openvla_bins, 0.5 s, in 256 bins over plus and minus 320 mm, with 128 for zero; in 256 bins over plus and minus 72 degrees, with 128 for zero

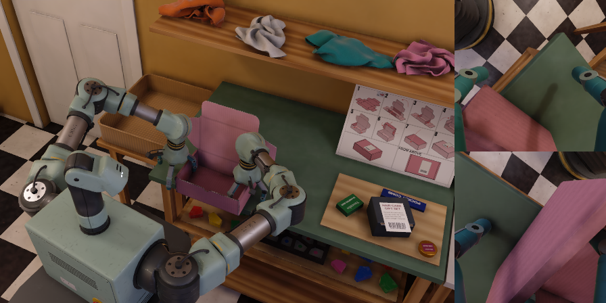R 61 149 1611, -5 71 70, -93 -29 23, 113, tips 0 -64 147, 56 32 147, -57 31 146. L -192 73 1653, -14 65 75, -76 -55 34, 123, tips 0 67 147, 58 -34 147, -62 -40 146. Base. Camera 1237, 2 -72 -69

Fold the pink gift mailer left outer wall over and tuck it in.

128 128 128 128 128 128 176 128 128 128 128 128 128 129 128 128 127 128 128 128 128 128 195 128 128 128 128 128 128 131 130 128 128 128 128
